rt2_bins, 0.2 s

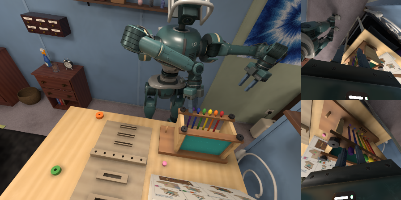R 426 14 218, 40 10 -91, -56 82 -15, 27. L 334 324 294, 2 -20 -98, 99 11 -1, 39. Base. Camera 869 -304 719, -71 15 -69, 12 99 9

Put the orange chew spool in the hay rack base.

0 127 128 133 128 128 128 182 128 128 128 128 128 128 164 128 128 128
